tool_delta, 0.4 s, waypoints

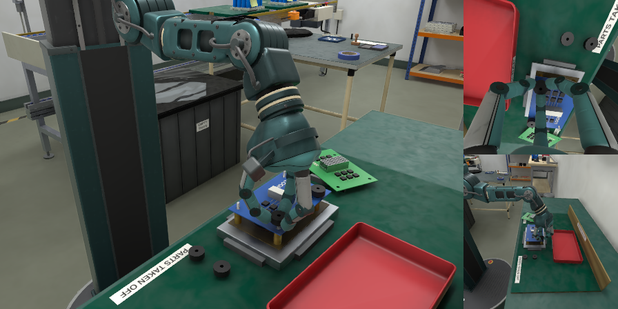R 70 338 466, 0 100 0, -50 0 86, 19, tips 0 -19 151, 15 9 151, -15 9 151. Base. Camera 428, 0 46 89, 100 0 0

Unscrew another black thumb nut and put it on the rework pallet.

R503498488500500503485t500510495i487491493m512493493 B500500500
